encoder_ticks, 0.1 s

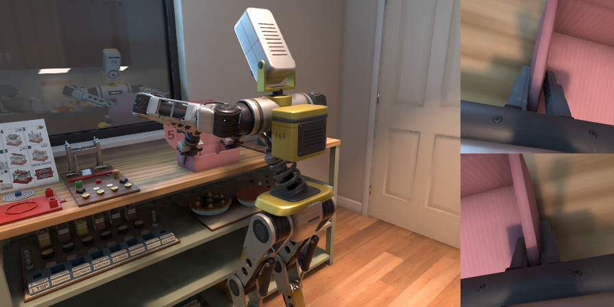R joints 77 34 -92 107 47 -77 78, 509 -104 24, 52 0 -86, 0 -100 1, 9. L joints 103 36 -121 111 56 -59 90, 505 141 36, 53 -1 -85, 1 -100 1, 20. Torso joints 417. Base. Camera -765 778 453, 79 -55 -27, -58 -81 -4
2929,2435,1003,3261,2581,1171,2938,9,3215,2460,674,3313,2684,1378,3069,20,417,0,0,2048

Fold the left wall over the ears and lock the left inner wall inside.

2919,2432,995,3258,2562,1182,2946,8,3215,2456,671,3306,2692,1375,3059,10,416,0,0,2048
